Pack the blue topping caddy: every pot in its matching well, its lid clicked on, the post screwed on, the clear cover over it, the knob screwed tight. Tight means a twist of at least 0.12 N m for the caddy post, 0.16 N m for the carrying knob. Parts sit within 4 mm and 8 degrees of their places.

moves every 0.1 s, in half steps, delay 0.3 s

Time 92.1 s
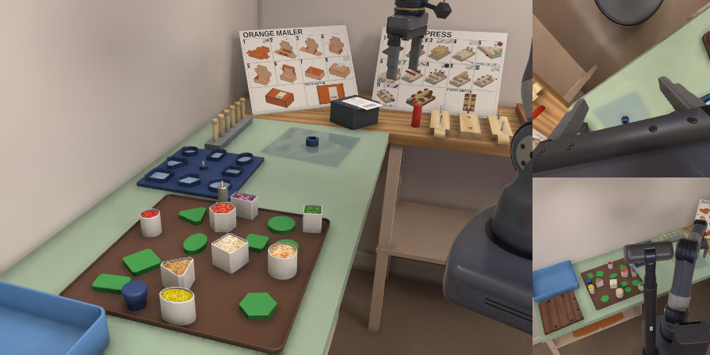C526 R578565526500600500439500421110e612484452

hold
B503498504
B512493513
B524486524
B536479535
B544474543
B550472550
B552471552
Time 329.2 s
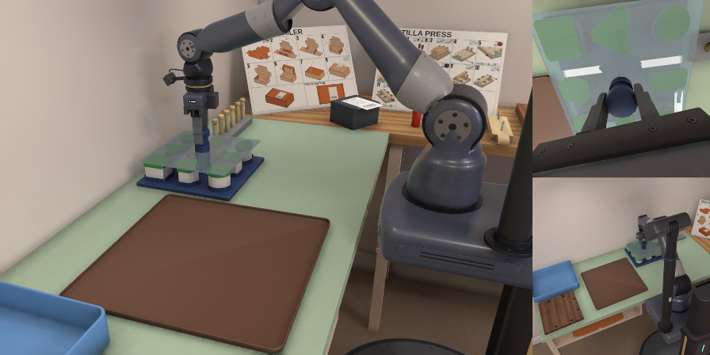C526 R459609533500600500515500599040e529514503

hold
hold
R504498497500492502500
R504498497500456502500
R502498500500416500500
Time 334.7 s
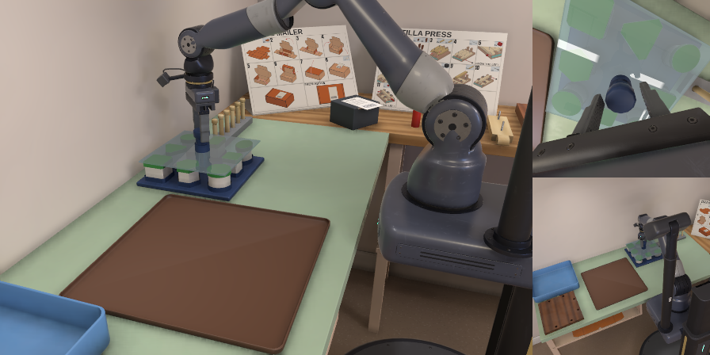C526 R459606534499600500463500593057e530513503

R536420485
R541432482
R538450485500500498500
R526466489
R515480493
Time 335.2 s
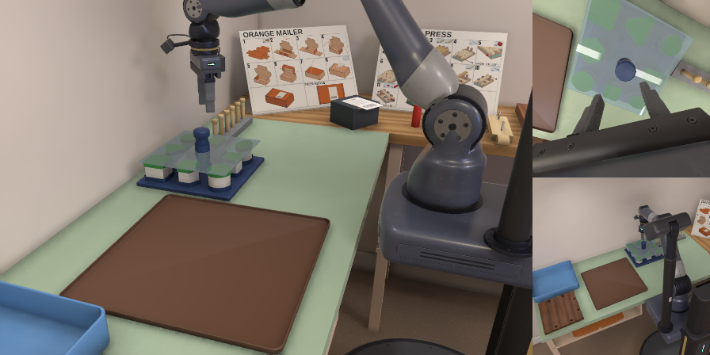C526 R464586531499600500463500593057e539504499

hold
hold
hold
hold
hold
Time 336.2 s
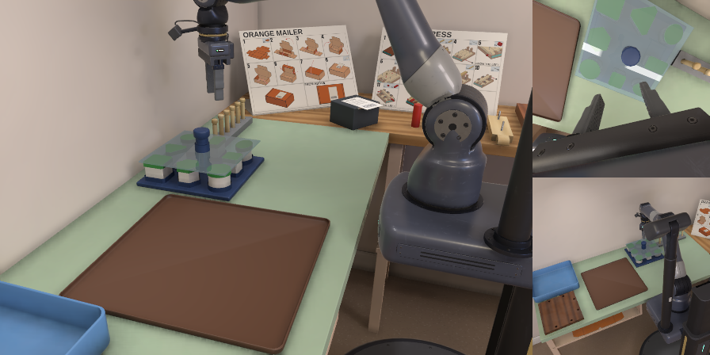C526 R469579529500600500463500593057e545499497

hold
hold
hold
hold
hold
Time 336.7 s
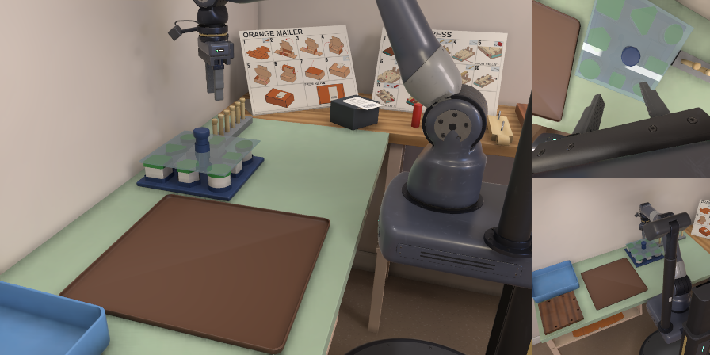C526 R469579529500600500463500593057e545499497

done
